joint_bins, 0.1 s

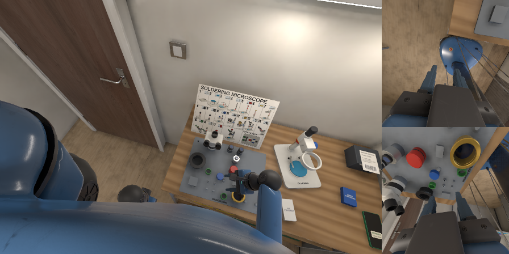R joints -4 -18 113 29 -90 74, 329 -88 133, 3 49 -87, -92 -32 -21, 50. L joints 9 -52 136 0 -80 -9, 137 223 148, 5 0 -100, 0 -100 0, 42. Torso joints 831. Base. Camera 95 21 941, 49 15 -86, 30 -95 0

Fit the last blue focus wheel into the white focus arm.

128 128 128 128 128 128 136 127 128 128 128 128 129 114 128 128 131 128
